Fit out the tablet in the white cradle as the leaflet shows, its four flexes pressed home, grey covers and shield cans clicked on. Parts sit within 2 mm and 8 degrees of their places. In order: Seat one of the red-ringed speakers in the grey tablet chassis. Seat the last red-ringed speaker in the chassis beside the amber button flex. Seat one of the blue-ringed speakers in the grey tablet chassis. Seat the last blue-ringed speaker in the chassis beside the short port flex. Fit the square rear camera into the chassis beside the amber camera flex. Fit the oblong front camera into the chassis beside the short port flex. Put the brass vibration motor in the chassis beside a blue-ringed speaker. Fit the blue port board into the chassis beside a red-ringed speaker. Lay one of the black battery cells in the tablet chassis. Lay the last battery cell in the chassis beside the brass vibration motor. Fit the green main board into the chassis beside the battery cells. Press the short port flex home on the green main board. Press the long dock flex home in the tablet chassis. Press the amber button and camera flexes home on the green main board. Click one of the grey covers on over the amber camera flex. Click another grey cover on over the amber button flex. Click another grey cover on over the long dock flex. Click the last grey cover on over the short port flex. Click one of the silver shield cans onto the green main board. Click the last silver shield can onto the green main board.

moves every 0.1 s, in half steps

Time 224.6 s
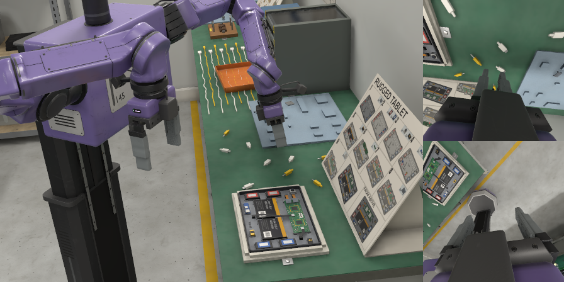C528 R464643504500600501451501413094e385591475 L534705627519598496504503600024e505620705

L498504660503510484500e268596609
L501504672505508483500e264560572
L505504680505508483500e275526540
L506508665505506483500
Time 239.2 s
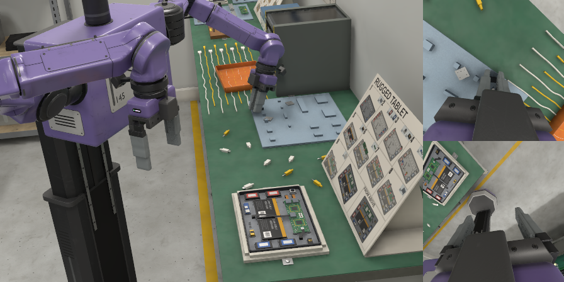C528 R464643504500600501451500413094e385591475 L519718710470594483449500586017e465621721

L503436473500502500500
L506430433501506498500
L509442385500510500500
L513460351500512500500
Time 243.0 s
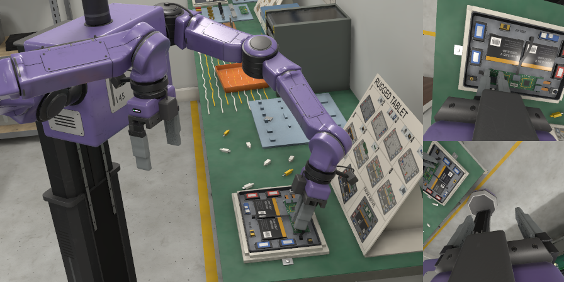C528 R464643504500600501451501413094e385591475 L535715539466594497493500600017e521635613

L500510500
L500508500
L500508500
hold
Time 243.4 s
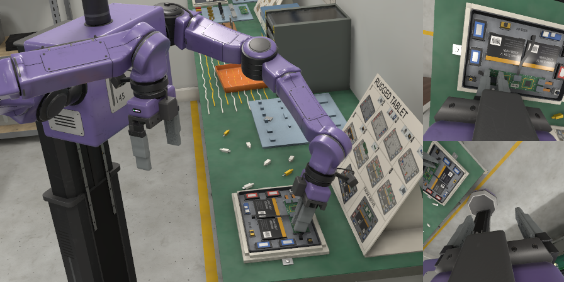C528 R464642504500600500451500413094e385591475 L535716539466594497493500600017e520636612

hold
hold
hold
L500502500500500500503
L500500500
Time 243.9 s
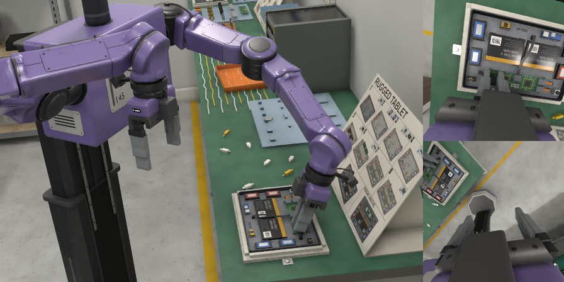C528 R464642504500600500451500413094e385591475 L535716539466594497493500600018e520636612

L502494501
L504486500501500498500
L509486499501500481500
L511492500503500462500
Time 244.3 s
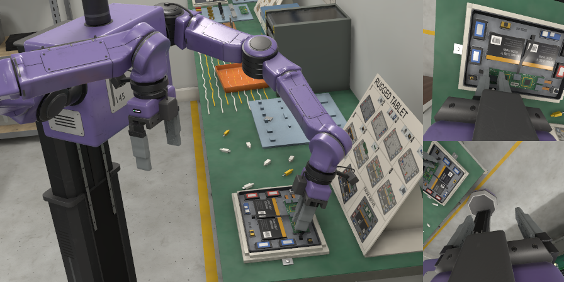C528 R464643504500600501451501413094e385591475 L535715539467594497493500600020e521635613

L510500502503500447500
L508502501504500445479
L506504500502500460500
L503504499
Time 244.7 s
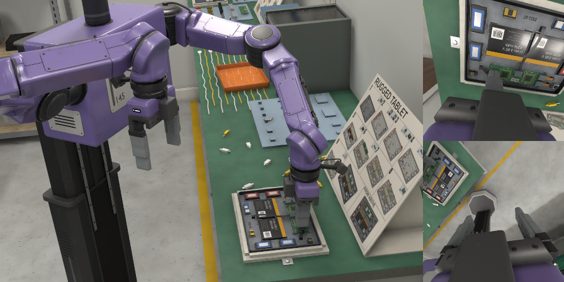C528 R464642504500600501451501413094e385591475 L537715539496600500493500600000e524629616

L503510499
L500514500
L500518500
L499520502
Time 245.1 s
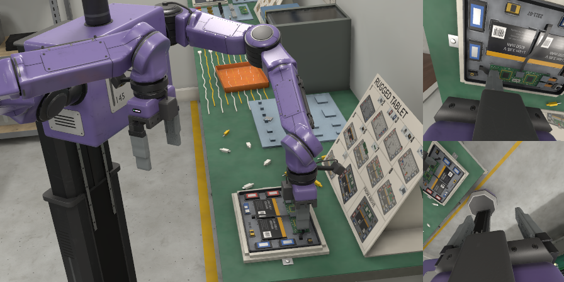C528 R464642504500600501451500413094e385591475 L537717539500600500493500600000e523629615

hold
hold
hold
hold
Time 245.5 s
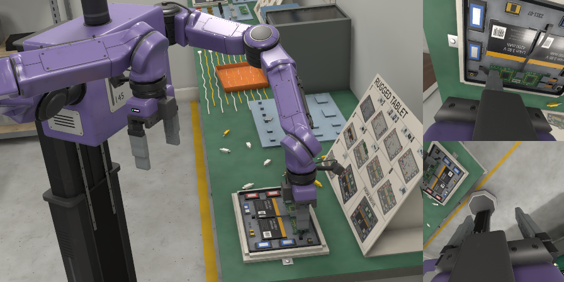C528 R464642504500600500451501413094e385591475 L537717539500600499493501600000e523629615

L500506500
L500494500
L499476497
L500456500500500500500
L501440535500506500500
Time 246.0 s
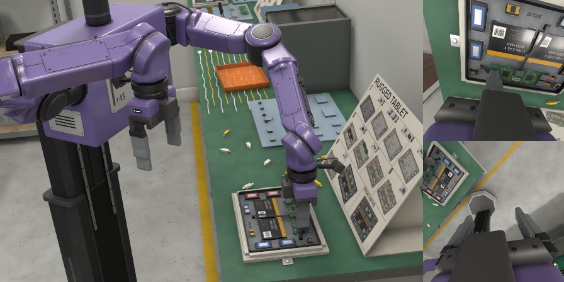C528 R464643504500600501451501413094e385591475 L538715539500600500493500600000e524627616

L505438582500516500534
L509454628500526500500
L513472655500532500500
L514488669502534501500
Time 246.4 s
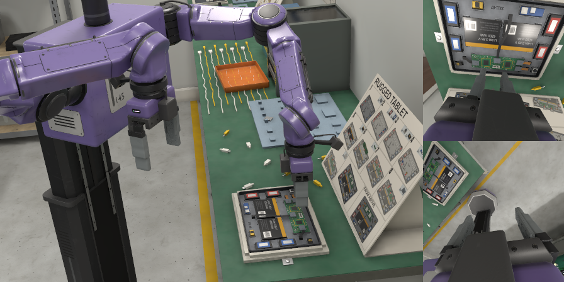C528 R464643504500600501451501413094e385591475 L538706552501600499502501600034e530619633

L511496670502534501500
L509500671501536503500
L509502669501536503500
L509502669502536501500
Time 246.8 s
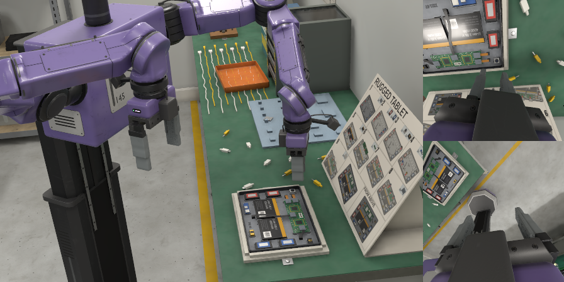C528 R464643504500600501451501413094e385591475 L541705583501600499524501597034e531615659

L511502670502534501500
L511500670502534501500
L509500669502534501500
L509500669502536501500
